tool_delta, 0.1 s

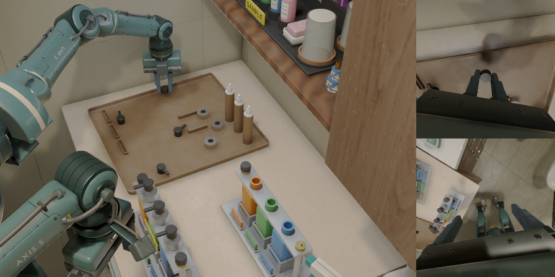R -162 709 472, 0 100 0, -39 0 -92, 110. L -152 1015 1343, 0 100 0, 100 0 6, 25. Base. Camera 1063, -1 67 74, 100 2 0

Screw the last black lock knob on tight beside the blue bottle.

R501500500 L452522479500500500491 B500500500
